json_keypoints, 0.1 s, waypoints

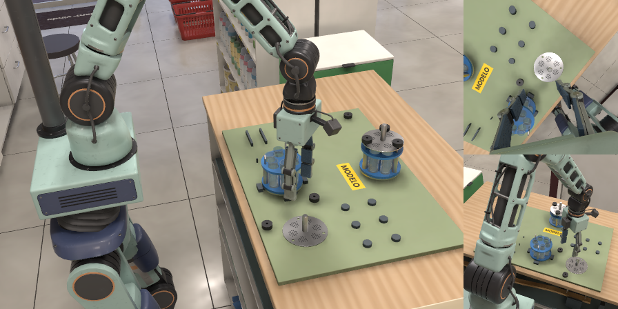R 435 -140 120, 0 0 -100, -66 -75 0, 76. Base. Camera 148 -1032 832, 13 82 -56, 98 -20 -7
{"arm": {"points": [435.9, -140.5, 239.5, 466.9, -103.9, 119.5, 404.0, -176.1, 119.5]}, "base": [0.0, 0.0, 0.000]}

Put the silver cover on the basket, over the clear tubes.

{"arm": {"points": [436.3, -157.2, 234.6, 458.5, -126.5, 114.6, 413.4, -187.8, 114.7]}, "base": [-0.1, -0.1, 0.000]}
